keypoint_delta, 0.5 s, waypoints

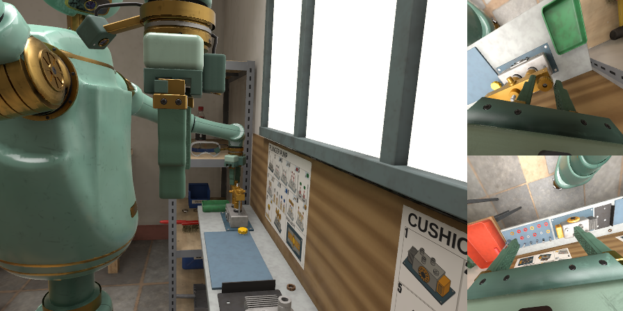R -55 65 309, 0 100 0, -10 0 99, 110. L 15 327 1327, 1 100 1, 49 -1 87, 37. Base. Camera 480, 0 16 99, 100 -3 0

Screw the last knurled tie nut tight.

R500500500 L501500500444500499555499499 B500500500
